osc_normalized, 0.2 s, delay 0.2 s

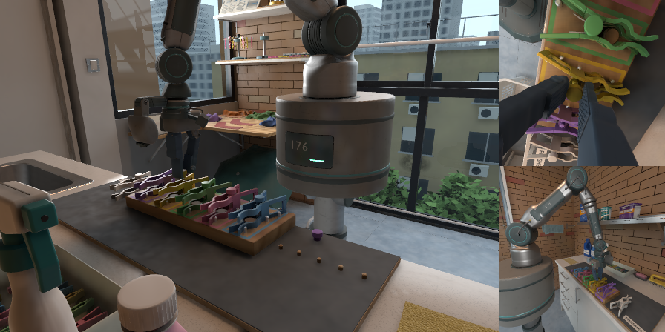R 449 -197 103, 5 0 -100, 100 -2 5, 18. Base. Camera 967 414 347, -76 -58 -28, -60 80 -3

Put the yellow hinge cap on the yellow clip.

[0.000, 0.000, -0.021, 0.000, 0.000, 0.000, 1.00, 0.000, 0.000, 0.000]
